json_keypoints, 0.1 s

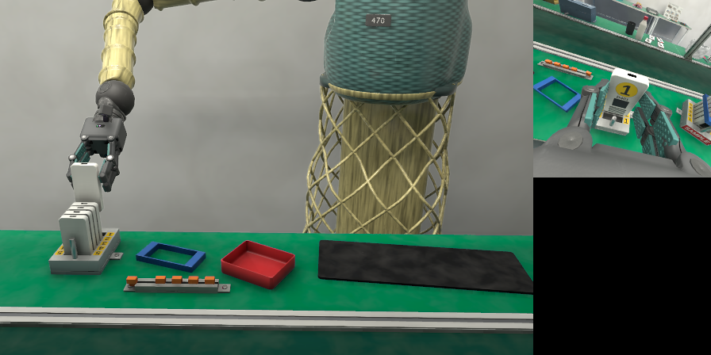R 730 -455 895, 81 32 -50, 37 -93 1, 50. Base. Camera 1420 215 1257, -86 -36 -37, -38 92 0
{"arm": {"points": [633.6, -492.5, 955.2, 717.5, -422.0, 895.1, 743.4, -487.3, 895.7]}, "base": [0.0, 0.0, 0.000]}

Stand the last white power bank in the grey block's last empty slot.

{"arm": {"points": [634.3, -492.1, 951.6, 720.1, -426.1, 891.7, 742.4, -482.2, 892.2]}}
